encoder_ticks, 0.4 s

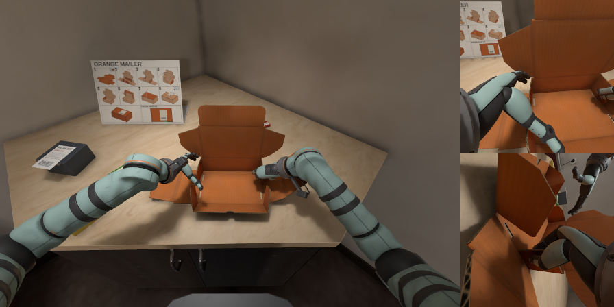R joints 30 30 -23 103 77 -79 -35, 504 -112 32, 47 0 -88, 6 100 3, 0, tips 11 33 103, 17 42 105, 3 44 104. L joints 36 47 -37 123 57 -78 117, 467 94 103, 8 -67 -74, -96 -24 11, 81, tips 13 31 89, 18 -110 89, 3 -111 91. Torso joints 318. Base. Head 0 41. Camera 106 1 542, 72 0 -70, 0 -100 0
2392,2385,1787,3216,2923,1145,1646,0,11,33,103,17,42,105,3,44,104,2452,2585,1624,3446,2701,1160,3380,81,13,31,89,18,-110,89,3,-111,91,318,0,0,2048,2048,2516

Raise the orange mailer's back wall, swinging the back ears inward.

2388,2383,1785,3211,2922,1147,1641,0,21,54,94,16,26,97,4,38,101,2429,2577,1642,3461,2686,1126,3464,81,13,31,89,18,-110,90,4,-110,91,318,0,0,2048,2047,2515
